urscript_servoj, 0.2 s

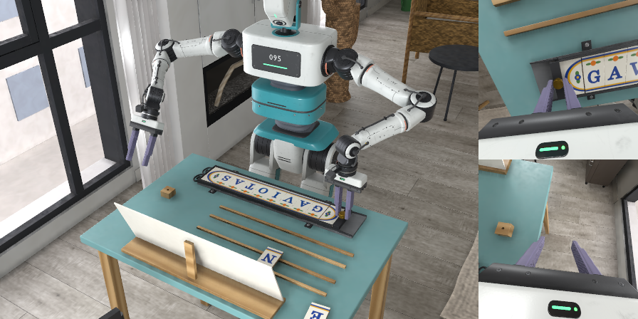R joints 41 76 -59 110 51 -51 43, 517 -401 79, 56 -1 -83, 0 -100 1, 70. L joints 45 74 -61 108 74 -79 28, 385 394 39, 0 0 -100, -7 -100 0, 24. Torso joints 399. Base. Camera 1783 928 1168, -71 -48 -52, -54 84 -4
servoj([0.7186, 1.3343, -1.0293, 1.9195, 0.8974, -0.8884, 0.7419]) # right
rq_move(115) # right
servoj([0.7779, 1.2998, -1.0632, 1.8924, 1.2992, -1.3861, 0.4959]) # left
rq_move(206) # left
set_torso([0.399])
set_base([0.000, 0.000, 0.0000])

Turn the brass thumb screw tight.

servoj([0.7186, 1.3337, -1.0295, 1.9183, 0.8976, -0.8882, 0.7413]) # right
servoj([0.7867, 1.2967, -1.0715, 1.8905, 1.2989, -1.3860, 0.0181]) # left
rq_move(255) # left
set_base([0.000, 0.000, -0.0001])
